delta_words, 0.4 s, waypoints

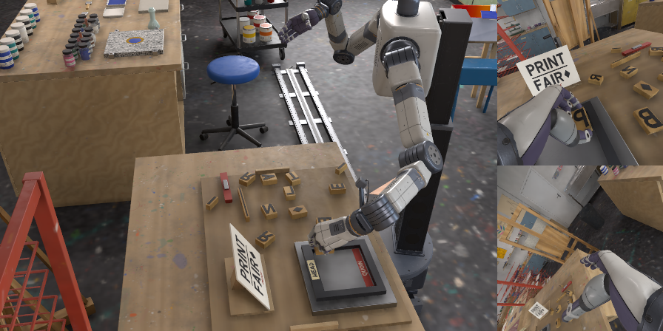R 160 732 1879, -26 14 -95, -89 35 29, 96, tips 15 -12 123, 21 106 124, 4 106 125, -13 107 122, -28 104 102. L 186 1010 1036, -7 93 37, 99 3 11, 30, tips 15 -15 124, 15 -75 125, 6 -45 63, -10 -43 56, -22 -42 51. Base. Camera 1092, -1 58 81, 100 2 0

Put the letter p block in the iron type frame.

L left 1 down 16 away 1 tipaway 0 close 15t501487499i501513498m500500500r500501500l501501500 B500500500
